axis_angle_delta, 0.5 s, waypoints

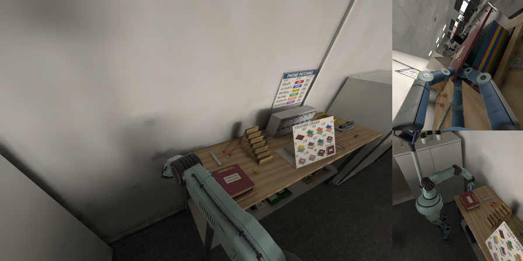R 464 -93 76, -49 -87 -1, -1 1 -100, 5, tips 0 -15 147, 7 4 146, -6 4 147. Base. Camera 49 174 738, 75 -33 -57, -40 -91 0

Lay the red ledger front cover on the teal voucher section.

position: 2.8 3.0 1.0; rotation: 0.65 -0.29 0.70 8.9; gripper: 4.7; thumb: 0.0 -1.5 0.0; index: 2.1 1.2 0.0; middle: -2.0 1.1 0.0
base: 0.0 0.0 0.0
